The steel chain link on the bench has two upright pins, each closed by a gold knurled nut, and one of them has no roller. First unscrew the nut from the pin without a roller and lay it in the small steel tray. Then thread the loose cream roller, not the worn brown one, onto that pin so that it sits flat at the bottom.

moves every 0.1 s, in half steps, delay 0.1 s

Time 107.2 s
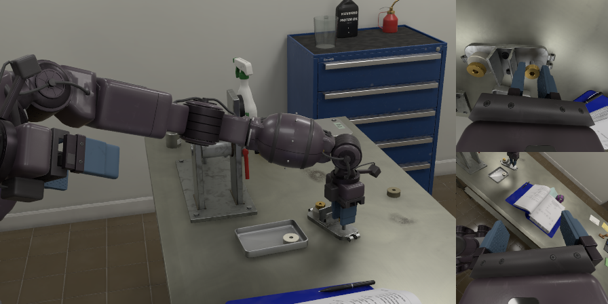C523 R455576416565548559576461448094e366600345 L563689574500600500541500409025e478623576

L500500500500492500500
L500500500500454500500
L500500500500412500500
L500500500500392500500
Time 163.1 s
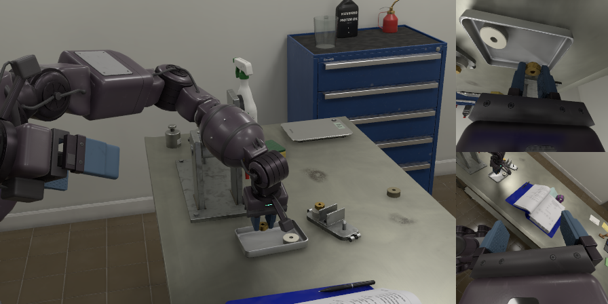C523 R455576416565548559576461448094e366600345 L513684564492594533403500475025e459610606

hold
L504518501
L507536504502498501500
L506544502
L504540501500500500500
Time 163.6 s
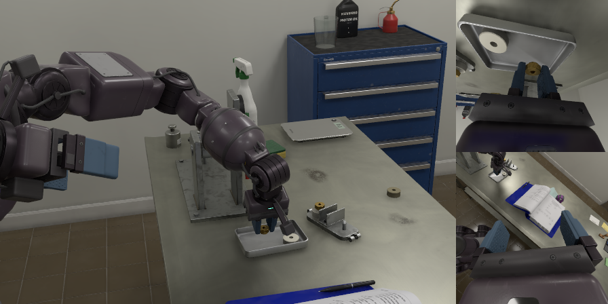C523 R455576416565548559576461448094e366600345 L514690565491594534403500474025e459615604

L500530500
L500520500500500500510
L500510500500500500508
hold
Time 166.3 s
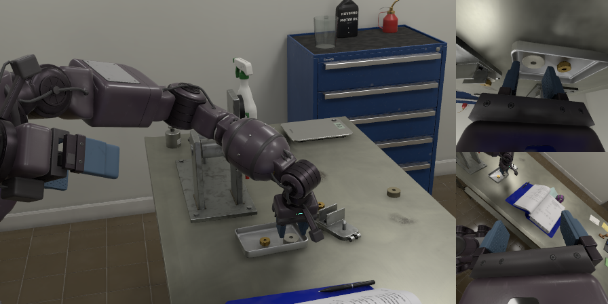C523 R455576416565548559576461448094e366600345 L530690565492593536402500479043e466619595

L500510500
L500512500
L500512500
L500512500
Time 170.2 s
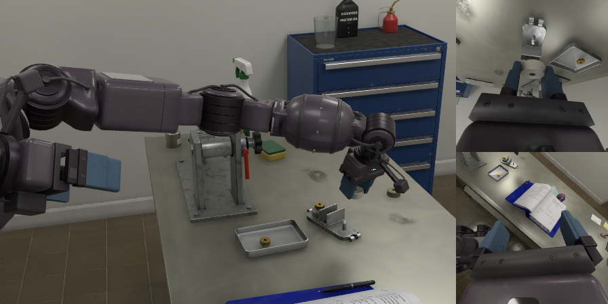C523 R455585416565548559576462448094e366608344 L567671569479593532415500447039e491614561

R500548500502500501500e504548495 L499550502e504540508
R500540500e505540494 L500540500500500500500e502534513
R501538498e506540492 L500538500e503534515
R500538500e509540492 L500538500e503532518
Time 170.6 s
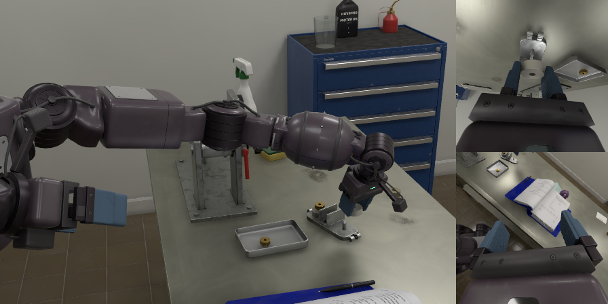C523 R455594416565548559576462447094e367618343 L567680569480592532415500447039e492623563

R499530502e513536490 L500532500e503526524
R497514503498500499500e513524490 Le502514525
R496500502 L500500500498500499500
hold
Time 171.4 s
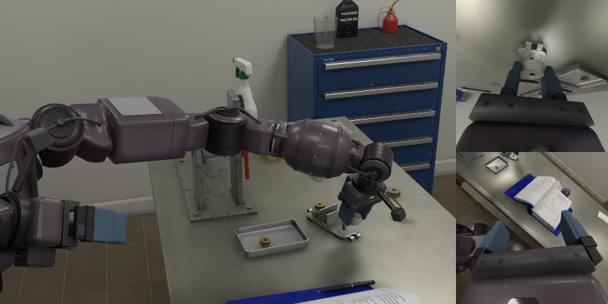C523 R455599416565548559576462448094e369623341 L567685569480593531415500447039e492626568

L495500506
L494502510
L494504510
L494502510
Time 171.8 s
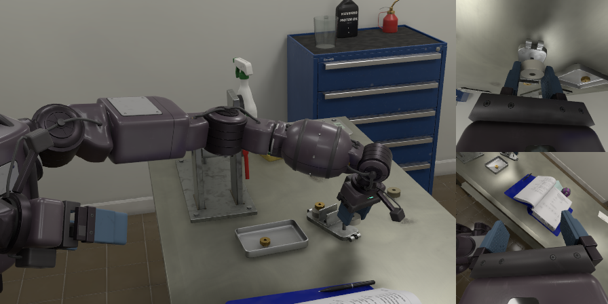C523 R455599416565548559576462448094e369623341 L566685570480593531415500447039e491626570

L494500510
L494500510
L494502508
L494504508
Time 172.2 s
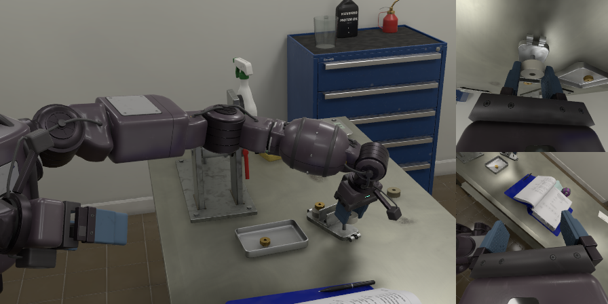C523 R455599416565548559576462448094e369623341 L565685573480593532415500447039e490625572

L494502510
L494502510
L495502509500500503500
L495504506
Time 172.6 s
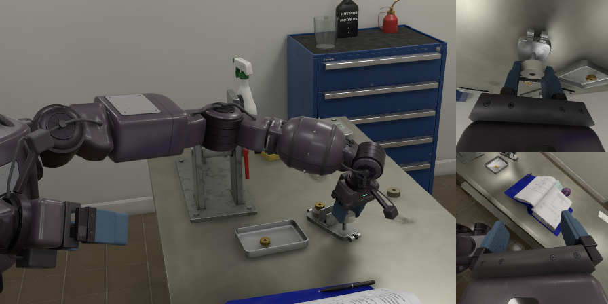C523 R455599416565548559576462448094e369623341 L563686575480593532415499447039e489625574

L497506503500500500500
L499508502
L499508502
L500510500
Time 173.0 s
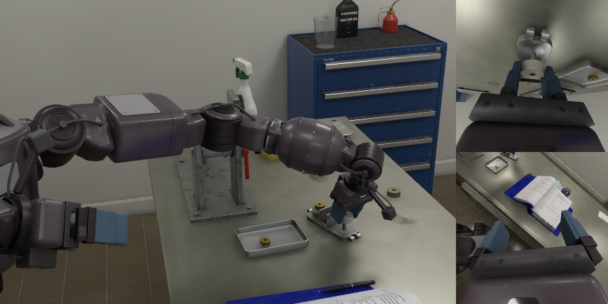C523 R455599416565548559576462448094e369623341 L563687575480593532415499447039e489626574

L500510500
L500510500
L500510500
L500512500
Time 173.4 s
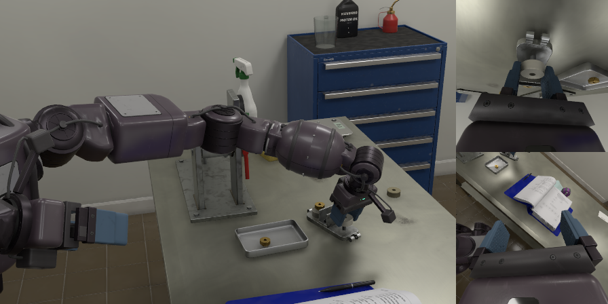C523 R455599416565548559576462448094e369623341 L563689575480593532415499447039e489627573

L500500500
hold
hold
hold
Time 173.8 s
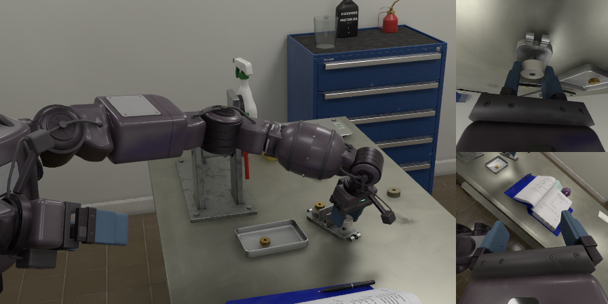C523 R455599416565548559576462448094e369623341 L563689575480593532415499447039e489627574

hold
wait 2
L499502502491500495500
L499504502480500486500
L499504502491500482500
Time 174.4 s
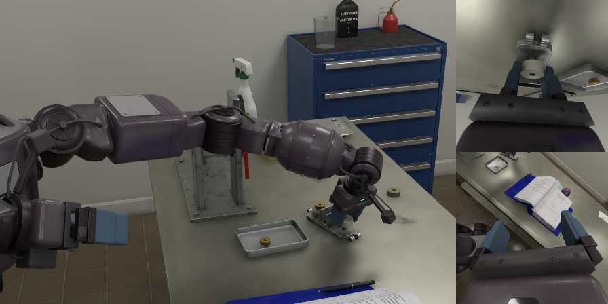C523 R455599416565548559576462448094e369623341 L563689575482594528415500447039e487626577

L498504499513498485500
L501502496527498496500
L501502496526500509500
L503500497516500521500
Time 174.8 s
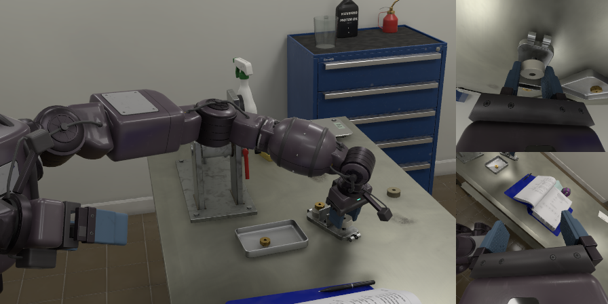C523 R455599416565548559576462448094e369623341 L563689575488592537416511447039e487626577

L504498498505498528500
L503500500491498526500
L504500501479498519500
L502502501473500504500
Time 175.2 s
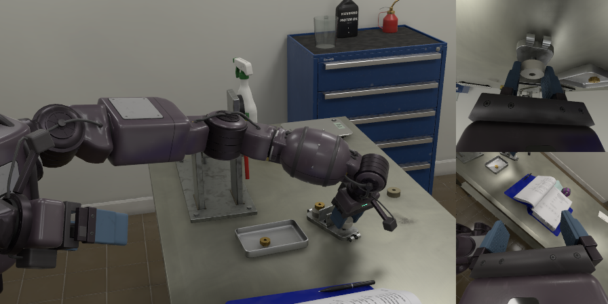C523 R455599416565548559576462448094e369623341 L563690575471589536416495446039e493629565

L500502500474500491500
L499502502481500479500
L497502500493498474500
L498502499509498486500
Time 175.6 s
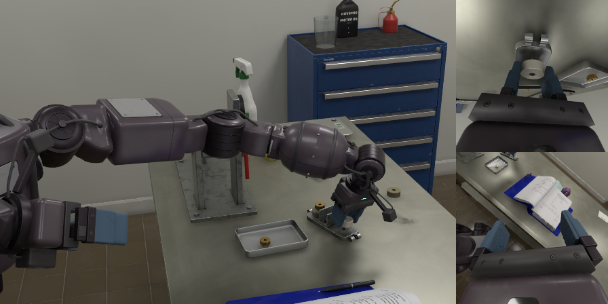C523 R455599416565548559576462448094e369623341 L563690576480596522415494447039e487627577

L500502497520500504500
L501504496518500510500
L501506498
L500506500
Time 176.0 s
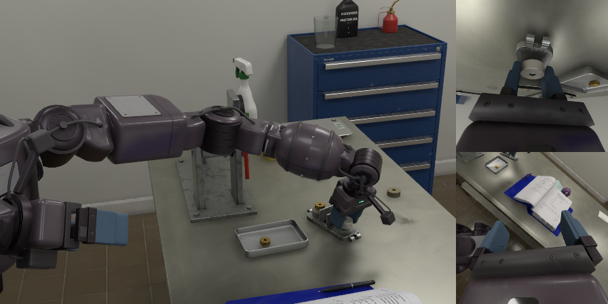C523 R455599416565548559576462448094e369623341 L563691575480593532416500446039e489628573

L500508500
L500510500
L500512500
L500516500
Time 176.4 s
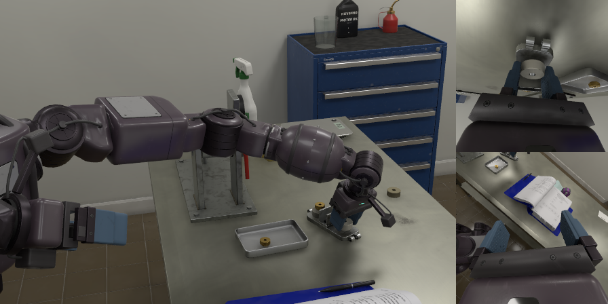C523 R454599416565548559576462448094e369623341 L563691575480593531416500446039e489628573

L500516500
L500510500
hold
hold
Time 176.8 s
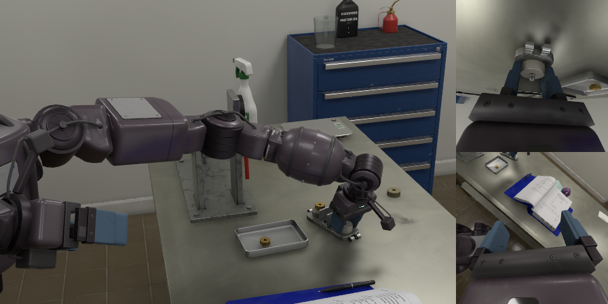C523 R455599416565548559576462448094e369623341 L563693575480593531416500446039e489629572

L500502500
hold
hold
hold
L500500500
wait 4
L500500500500500500510
L500500500500500500509
hold
hold
hold
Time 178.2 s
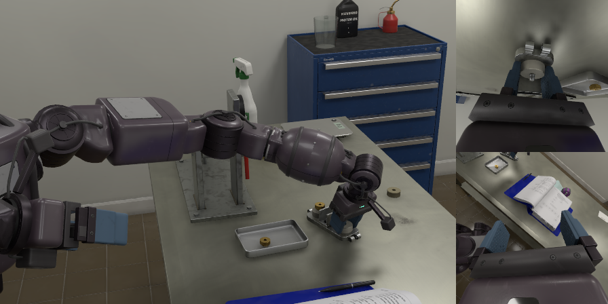C523 R455599416565548559576462448094e369623341 L563693575480593531416500446048e489629572

hold
L500492500
L500472500
L501450498
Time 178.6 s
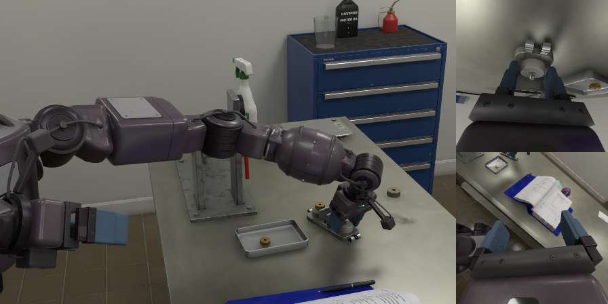C523 R455599416565548559576462448094e369623341 L563691575480593532416500446048e489628573

L500434494
L499426486500500500512
L499420470
L498426462
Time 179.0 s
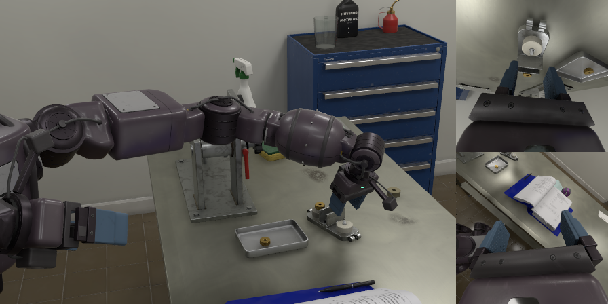C523 R455599416565548559576462448094e369623341 L563675572480593531416500446048e489620576

L498442465
L498464477
L501484490
L500496497
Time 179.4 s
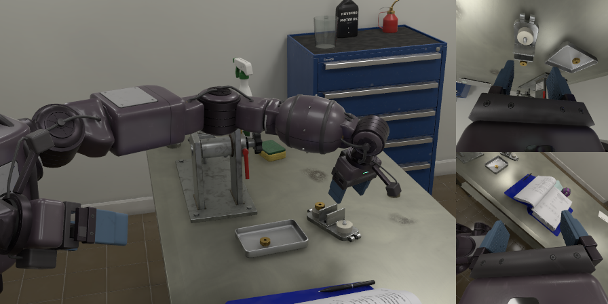C523 R455599416565548559576462448094e369623341 L562666567480593531416500446060e489616576

hold
hold
hold
hold
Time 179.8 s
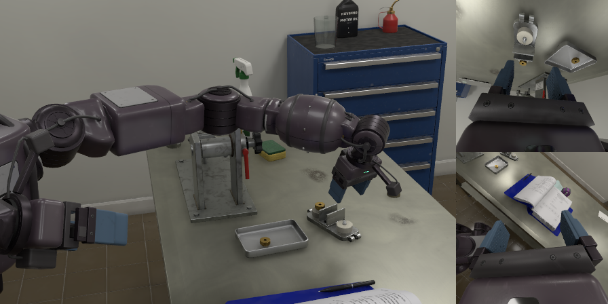C523 R455599416565548559576462448094e369623341 L562666566480593531416500446060e489616576

hold
hold
hold
hold
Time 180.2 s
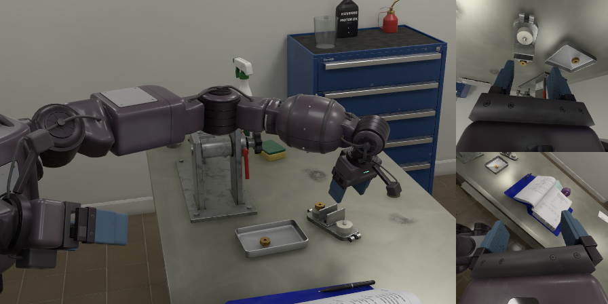C523 R455599416565548559576462448094e369623341 L562666567480593531416500446060e489616576

done
